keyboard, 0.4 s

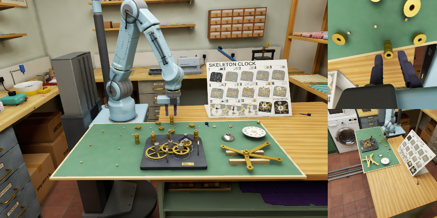R 30 414 957, 0 100 0, -100 0 4, 28. Base. Camera 482, -2 38 93, 100 5 0

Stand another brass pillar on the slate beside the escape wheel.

> a2 f13 w1
